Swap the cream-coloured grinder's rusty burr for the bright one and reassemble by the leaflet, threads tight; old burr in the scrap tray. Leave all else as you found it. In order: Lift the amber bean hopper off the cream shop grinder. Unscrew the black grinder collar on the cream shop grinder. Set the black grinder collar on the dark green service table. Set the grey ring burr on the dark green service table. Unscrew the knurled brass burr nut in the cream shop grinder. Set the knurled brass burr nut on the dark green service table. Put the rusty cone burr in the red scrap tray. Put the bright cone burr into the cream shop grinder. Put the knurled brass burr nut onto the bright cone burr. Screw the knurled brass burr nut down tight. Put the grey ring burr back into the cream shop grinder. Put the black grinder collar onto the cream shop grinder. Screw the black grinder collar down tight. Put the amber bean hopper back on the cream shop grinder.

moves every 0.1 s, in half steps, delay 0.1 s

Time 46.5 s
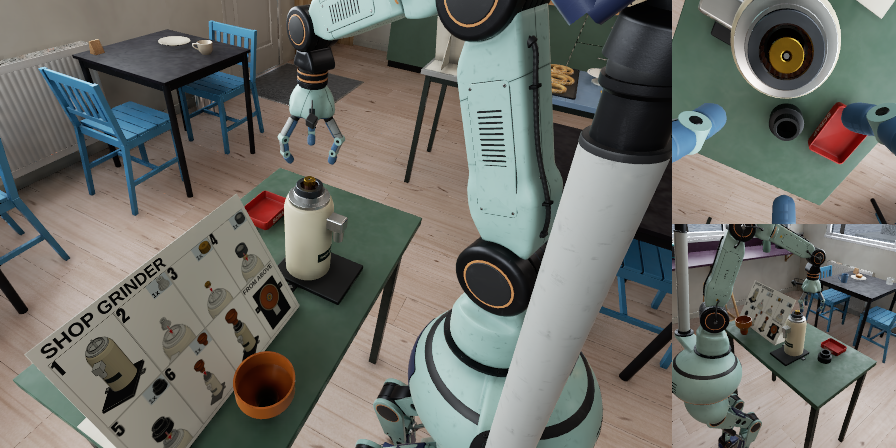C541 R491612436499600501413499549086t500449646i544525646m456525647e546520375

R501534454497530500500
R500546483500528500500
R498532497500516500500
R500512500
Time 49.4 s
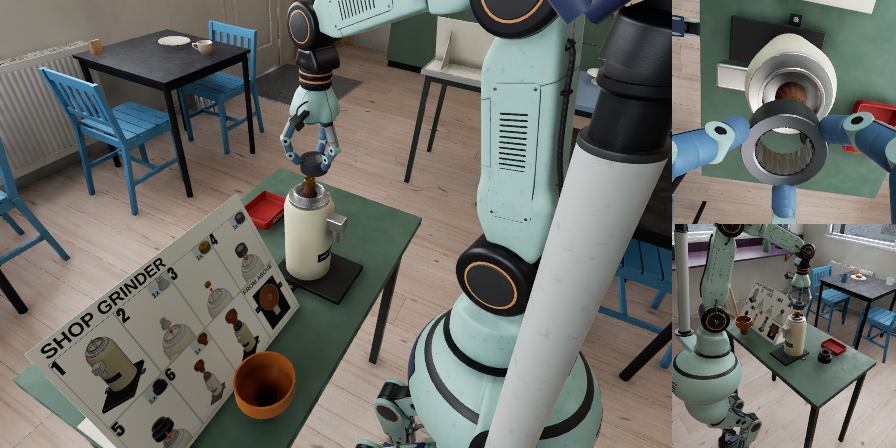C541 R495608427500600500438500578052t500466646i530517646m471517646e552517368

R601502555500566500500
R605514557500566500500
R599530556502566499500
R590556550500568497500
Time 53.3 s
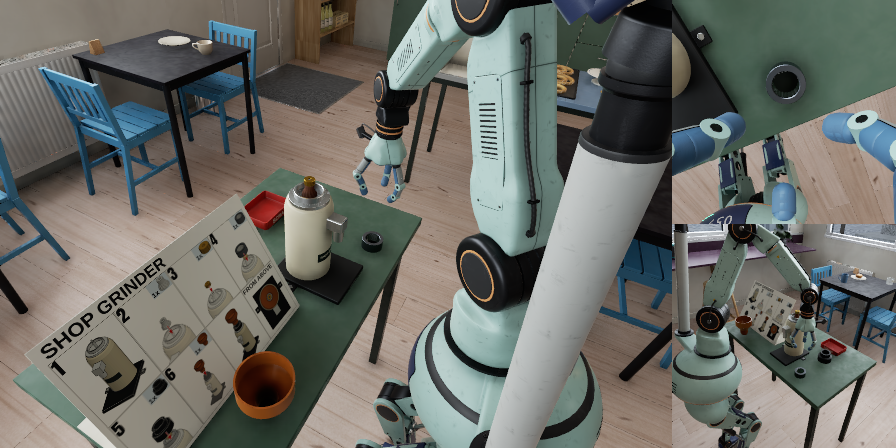C541 R532637447500600501599500511058t500463647i532519646m468519646e552520382

R437402465500534500500t500503499i497498499m503498499
R414424454500534500500t500508499i491495498m508495498
R397452445497534500500t500495502i506503503m494503503
R389478441498532501500m494503502
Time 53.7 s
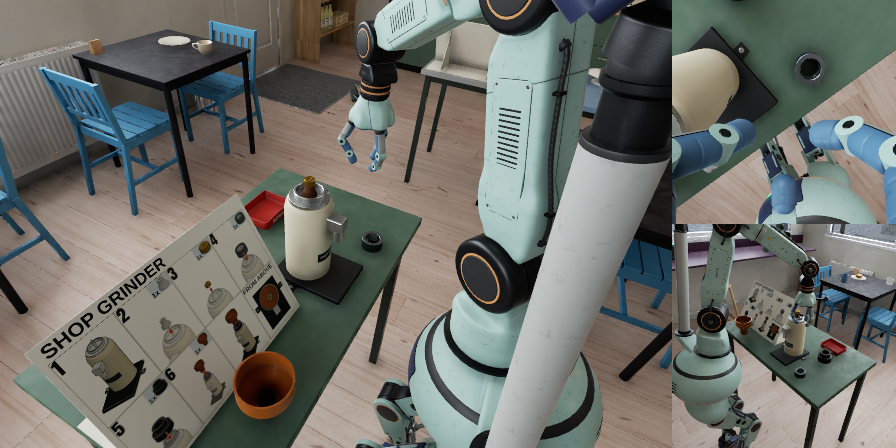C541 R519615440500600501599500485040t500471645i524514644m476514644e555517369

R387494439498532501500
R394502442498534501500i503502500
R426518460498534501500
R460532480500532503500
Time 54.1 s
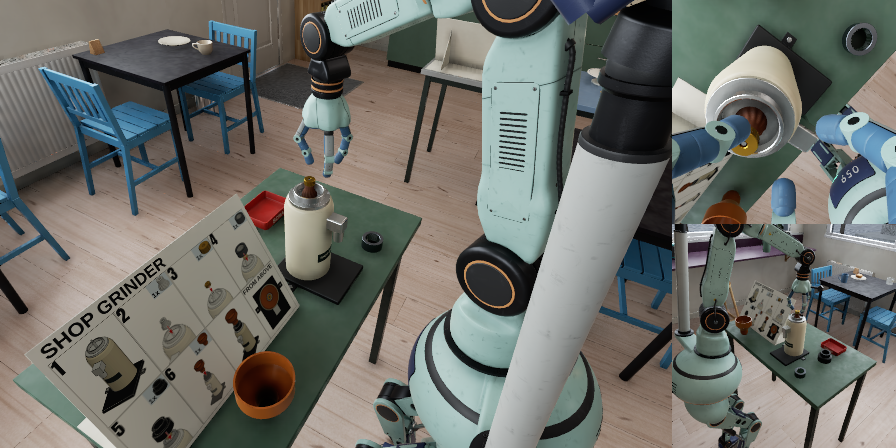C541 R496612427501600501592499461051t500466647i529516647m471517646e551517369

R485526494500518503500
R498510497498506501500
hold
hold
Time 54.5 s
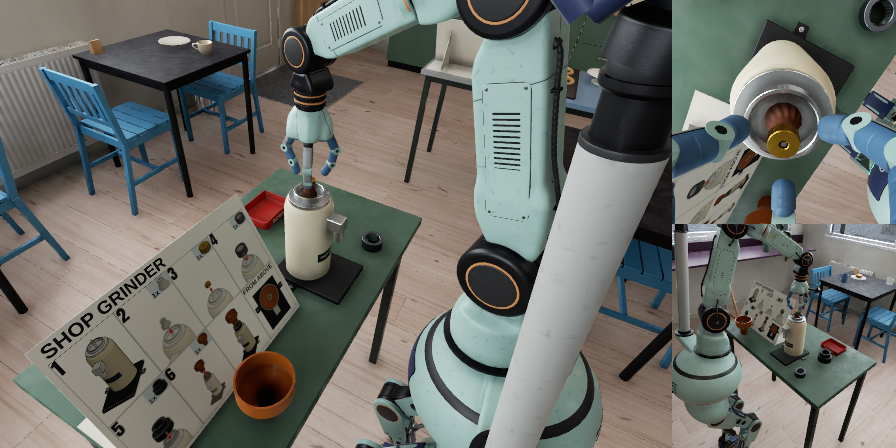C541 R491617424500600500585500448052t500466647i530517646m470517646e549518370

R498508501t500506500i495497500m505497500
R498516501t500512500i490494500m510494500
R500516500t500512500i490494500m510494500
R500512500t500513500i490494500m511494500
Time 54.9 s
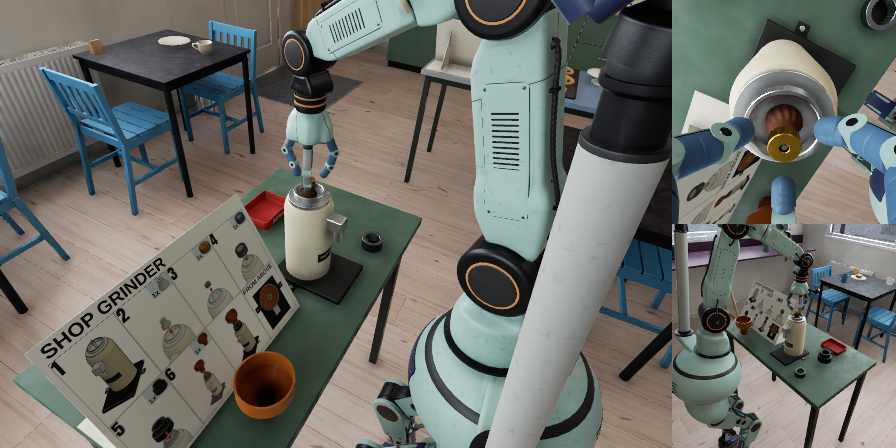C541 R491619424500600500585500447042t500472647i526515647m474514647e548519371

Rt500503499i496498499m504498499
Rt500511495i486492493m514492493
Rt500501500i496498500m504498500
R500500500501498502500t500502499i497499499m503498499
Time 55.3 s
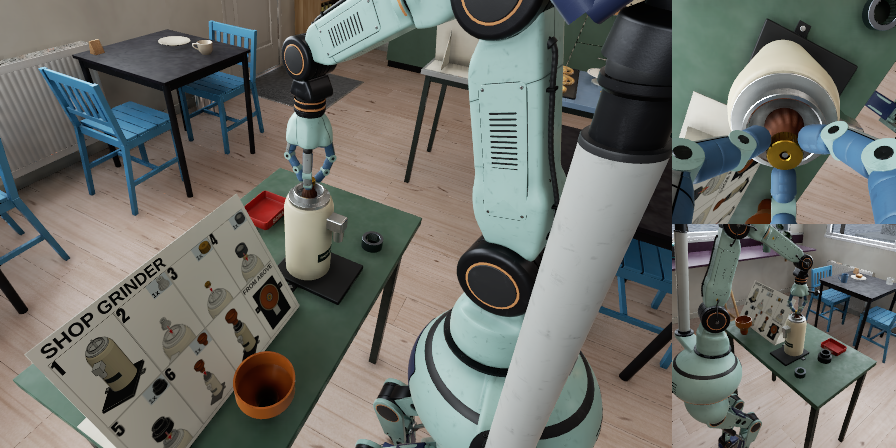C541 R491620424500600500585500447021t500482646i516509645m484509645e547519372

R500498500500492500500t500511495i485492492m515492492
R500500500500480500500t500521488i474485482m527485481
R500500500500456500500t500524486i471483479m530484478
R500498500500432500500
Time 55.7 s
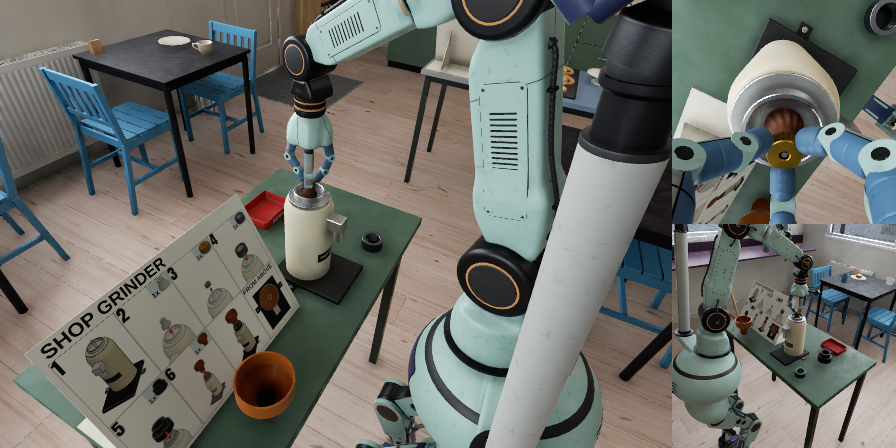C541 R491620424500600500589500454018t500484645i515509645m485508645e548519371

R500498500500408500500t500522487
R500498500500392500500
R500498500498386501500
R500498500497384500500
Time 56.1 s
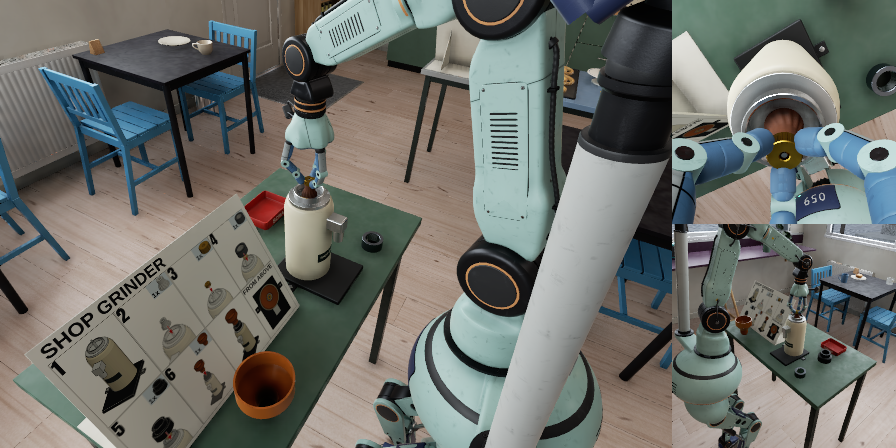C541 R491620424500600501599500517017t500484645i514508645m485508645e548519371

R500498500500384500500
R500498500500382500500
R500498500500382500500
R500498500497384500500
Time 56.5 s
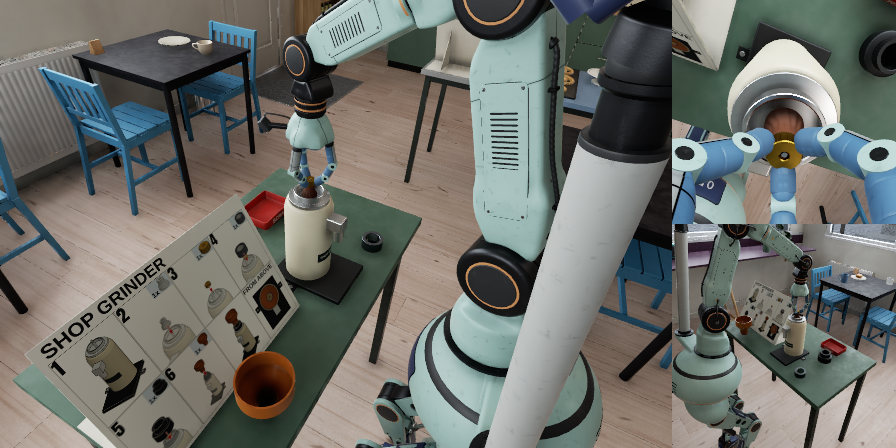C541 R491620424500600500549500587017t500484645i514508645m485508645e548519371

R500498500497384500500
R498498501500382500500
R498498501500384500500
R500498500500386500500
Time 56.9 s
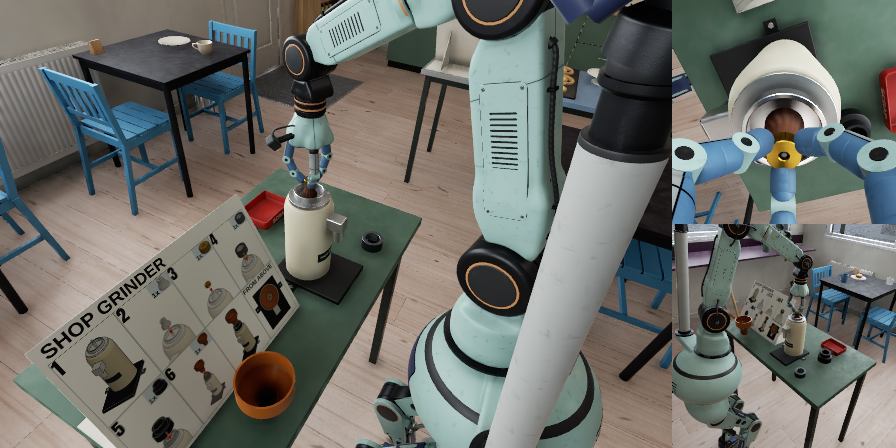C541 R491620424500600500464500593017t500484645i514508645m485508645e548519371

R498498501497384500500
R498498501497384500500
R498498501500382500500
R500498500500384500500
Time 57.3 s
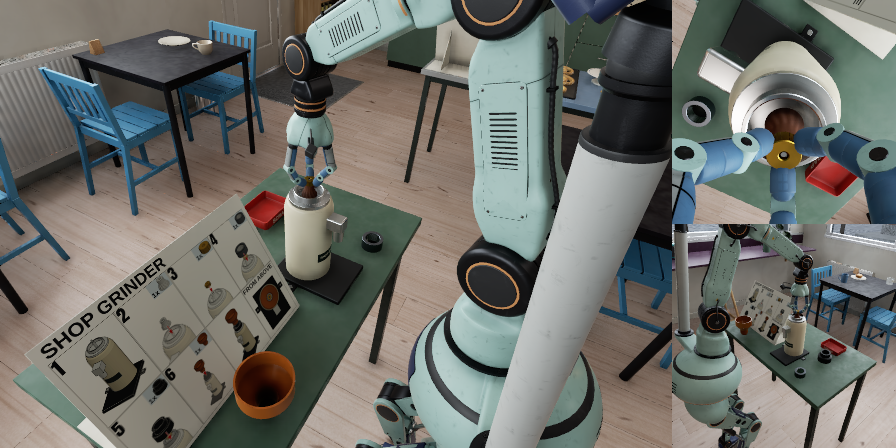C541 R491620424500600499406500533017t500484645i514508645m485508645e547519372

R498498501500382500500
R498498501500384500500
R500498500500382500500
R500498500499384498500
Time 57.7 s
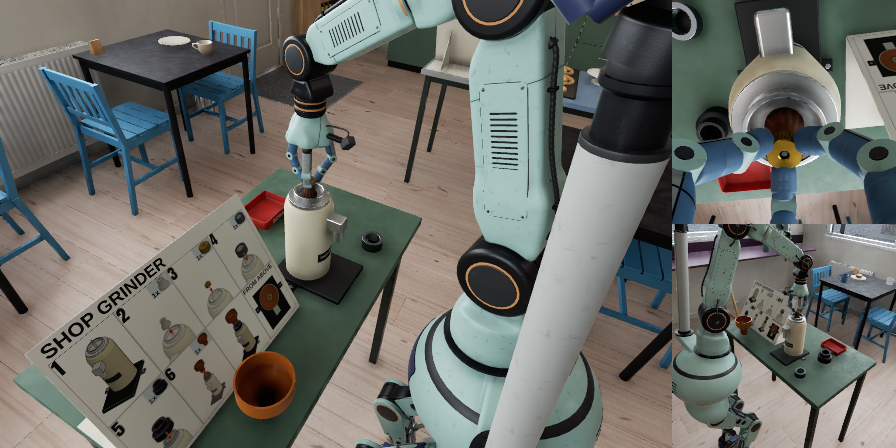C541 R491620424500600500415500448017t500484645i515508645m486508645e548519371

R500498500499384498500
R500498500498384501500
R500498500498382501500
R500498500500388500500
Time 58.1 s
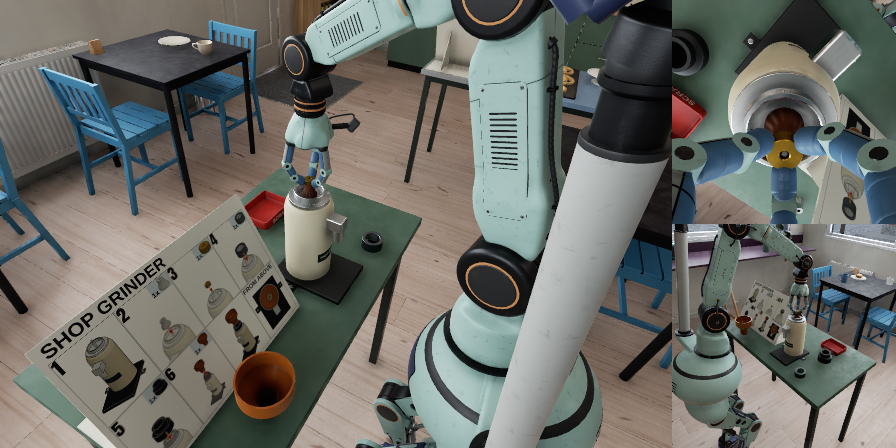C541 R491620424500600500486500401017t500484645i515508645m486508645e548519371

R500498500500406500500
R500498500500428500500
R500498500500460500500
R500498500500488500500
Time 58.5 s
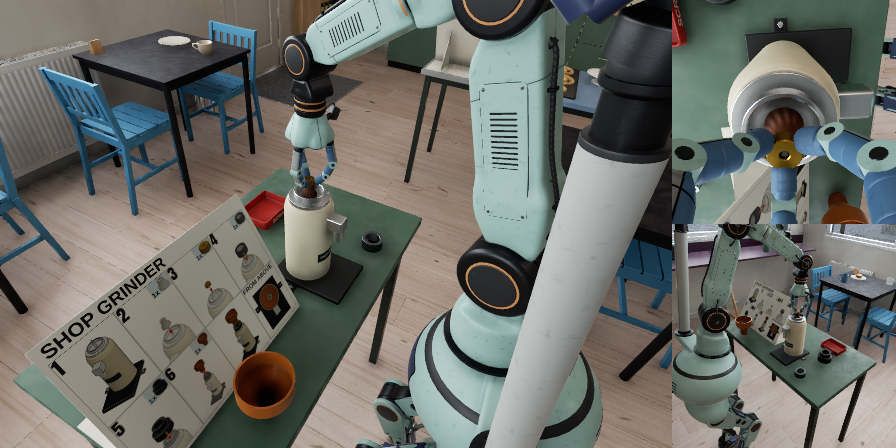C541 R491620424500600500554500416017t500484645i515508645m486508645e548519371

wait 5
R500496500
hold
hold
R500496500500502500500t500517491i478488485m522487485
R500496500500508500500t500506497i492496496m508495496
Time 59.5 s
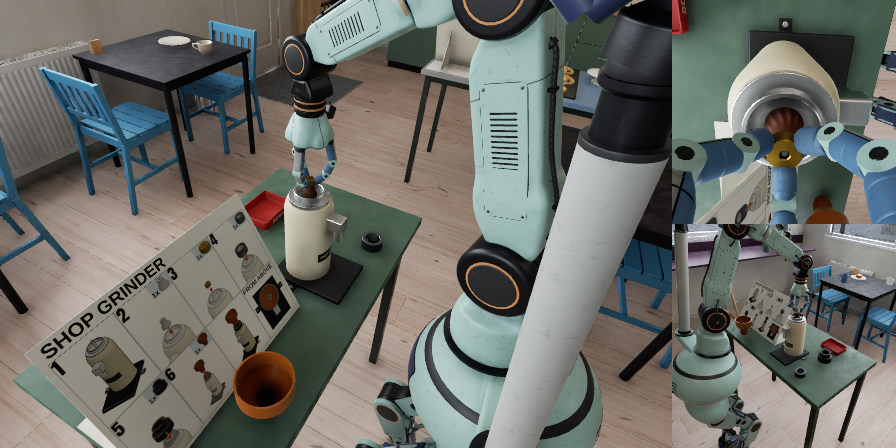C541 R491620424500600500558500419017t500484645i515508645m486508645e548519371

R500498500500528500500t500499500i501500500m499500500
R500498500500554500500t500497500i502502500m497501500
R500498500500580500500t500496500i502502500m496501500
R500500500502602499500
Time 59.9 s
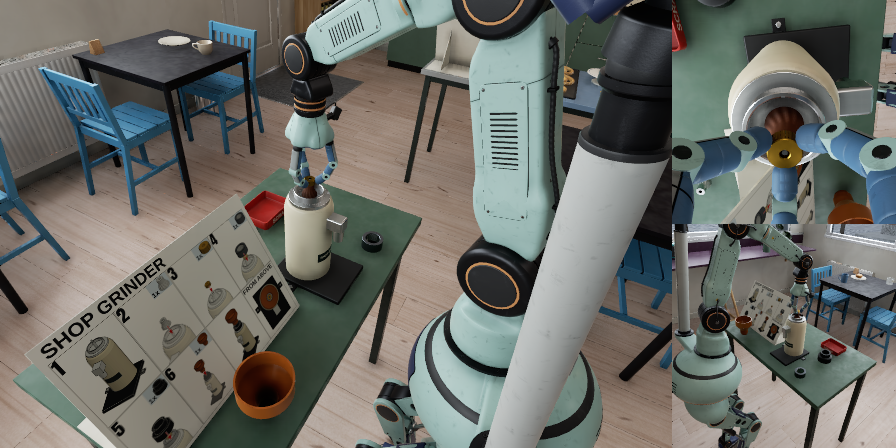C541 R491620424500600500539500408022t500482645i517508646m484510646e548519371

R500500500502610499500t500499500i501501500m499501500
R500500500501612502500t500499500i502501500m498501500
R500500500501612502500t500498501i502502501m498502501
R500500500500612500500t500497501
